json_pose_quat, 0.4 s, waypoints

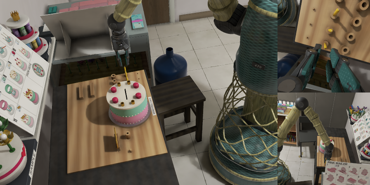R 469 -605 105, 1 1 -100, 76 -65 0, 23. Camera 1337 366 1104, -50 -52 -69, -64 76 -11
{"arm": {"position": [0.469, -0.605, 0.105], "rotation": [0.002, -0.908, -0.418, -0.006], "gripper": 0.023}}

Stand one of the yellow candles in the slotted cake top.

{"arm": {"position": [0.469, -0.605, 0.066], "rotation": [-0.002, -0.908, -0.419, -0.003]}}
